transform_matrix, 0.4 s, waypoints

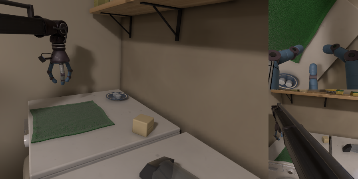R 656 -727 135, 0 0 -100, 100 -1 0, 46, tips 0 -31 146, 27 15 147, -27 15 146. Camera -232 -607 362, 81 -50 -30, -51 -86 4
matrix: 0.014 1.000 -0.002 0.656 1.000 -0.014 0.003 -0.727 0.003 -0.002 -1.000 0.135; gripper: 0.046; thumb: 0.000 -0.031 0.146; index: 0.027 0.015 0.147; middle: -0.027 0.015 0.146

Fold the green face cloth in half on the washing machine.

matrix: 0.008 1.000 0.002 0.651 1.000 -0.008 -0.001 -0.730 -0.001 0.002 -1.000 0.030; gripper: 0.045; middle: -0.027 0.015 0.147
